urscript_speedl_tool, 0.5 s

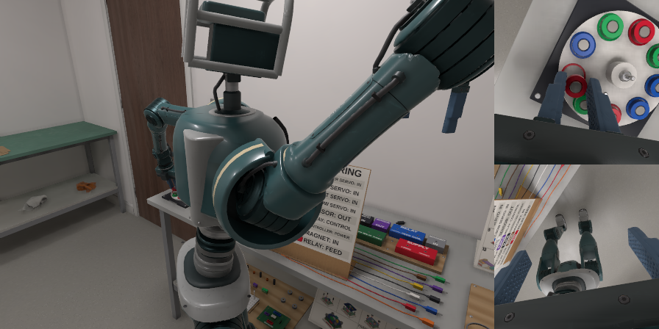R 352 145 602, 0 100 0, 21 0 -98, 110. L -350 646 1332, 13 95 29, 92 -1 -38, 24. Base. Camera 701, 0 37 93, 100 0 0

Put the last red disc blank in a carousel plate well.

speedl(in_tool([0.000, 0.000, 0.000, 0.00, 0.00, 0.00]), a=5) # right
rq_move(0) # right
speedl(in_tool([0.015, -0.008, 0.007, 0.00, 0.00, 0.00]), a=5) # left
rq_move(255) # left
set_base([0.000, 0.000, 0.000])
